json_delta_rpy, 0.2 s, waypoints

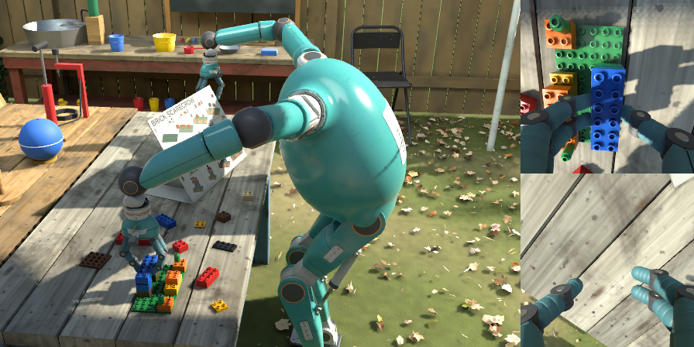R 524 -458 150, 1 1 -100, 61 79 1, 54, tips 0 -36 146, 12 35 147, -12 35 146. L 385 624 66, -4 0 -100, 99 12 -4, 25, tips 0 20 144, 12 -22 146, -12 -22 146. Base. Camera -127 1733 887, 18 -89 -43, -98 -20 0

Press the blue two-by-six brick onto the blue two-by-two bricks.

{"right": {"position": {"x": 0.8, "y": 1.1, "z": 0.0}, "rotation": {"roll": -0.1, "pitch": 0.1, "yaw": 0.0}, "grip": 0.42, "thumb": {"thumb_x": 0.0, "thumb_y": 0.0, "thumb_z": 0.1}, "index": {"index_x": 0.0, "index_y": -0.1, "index_z": 0.1}, "middle": {"middle_x": 0.0, "middle_y": 0.2, "middle_z": 0.0}}, "left": {"position": {"x": -0.4, "y": 0.7, "z": -17.4}, "rotation": {"roll": -0.2, "pitch": 0.5, "yaw": 0.8}, "grip": 0.09, "thumb": {"thumb_x": 0.0, "thumb_y": -24.6, "thumb_z": -10.7}, "index": {"index_x": 0.0, "index_y": 20.8, "index_z": -7.6}, "middle": {"middle_x": 0.0, "middle_y": 21.8, "middle_z": -7.7}}, "base": {"forward": 0.1, "left": 0.3, "turn_left": 0.0}}
